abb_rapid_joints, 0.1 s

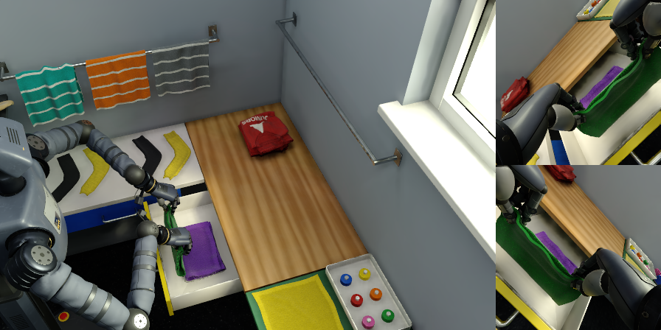R joints 43 28 -71 112 18 -79 61, 481 -30 874, 0 0 -100, 97 24 0, 1, tips 15 38 125, 22 54 127, 3 53 126, -12 47 122, -27 49 109. L joints 43 49 -70 118 26 -66 57, 481 151 874, 0 0 -100, -97 24 0, 1, tips 16 -38 125, 22 -55 127, 1 -52 126, -12 -43 119, -28 -49 110. Torso joints 751. Base. Camera 401 -1091 2397, 21 66 -73, 95 -31 -1
T_ROB_R: MoveAbsJ [43.4,27.8,-71.2,111.5,18.0,-79.1,60.6], vmax, fine, tool0;
T_ROB_R: g_MoveTo 0.5;
T_ROB_R: Set_thumb [15.2,37.9,125.4];
T_ROB_R: Set_index [21.8,54.0,126.7];
T_ROB_R: Set_middle [2.9,53.0,126.1];
T_ROB_R: Set_ring [-12.4,47.4,121.7];
T_ROB_R: Set_little [-27.5,48.8,109.3];
T_ROB_L: MoveAbsJ [43.3,49.2,-69.9,118.0,26.4,-65.7,56.8], vmax, fine, tool0;
T_ROB_L: g_MoveTo 0.8;
T_ROB_L: Set_thumb [15.6,-38.0,125.4];
T_ROB_L: Set_index [22.0,-55.4,127.0];
T_ROB_L: Set_middle [1.0,-52.1,126.5];
T_ROB_L: Set_ring [-11.9,-43.0,119.1];
T_ROB_L: Set_little [-27.5,-48.9,109.6];
Set_torso [750.9];
Set_base [0.0,0.0,0.0];

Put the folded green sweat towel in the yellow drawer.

T_ROB_R: MoveAbsJ [43.0,27.7,-71.3,110.5,17.6,-78.1,60.5], vmax, fine, tool0;
T_ROB_R: g_MoveTo 0.0;
T_ROB_R: Set_thumb [20.5,80.9,100.7];
T_ROB_R: Set_index [18.6,27.2,113.7];
T_ROB_R: Set_middle [4.8,40.7,118.9];
T_ROB_R: Set_ring [-12.3,47.0,121.5];
T_ROB_R: Set_little [-27.5,49.6,109.2];
T_ROB_L: MoveAbsJ [42.8,48.9,-70.0,117.0,25.9,-64.9,56.6], vmax, fine, tool0;
T_ROB_L: g_MoveTo 0.0;
T_ROB_L: Set_thumb [20.4,-82.3,100.3];
T_ROB_L: Set_index [18.3,-26.8,113.2];
T_ROB_L: Set_middle [4.8,-38.9,119.5];
T_ROB_L: Set_ring [-11.6,-42.3,118.6];
T_ROB_L: Set_little [-27.5,-48.9,109.7];
Set_base [-0.2,0.0,0.0];
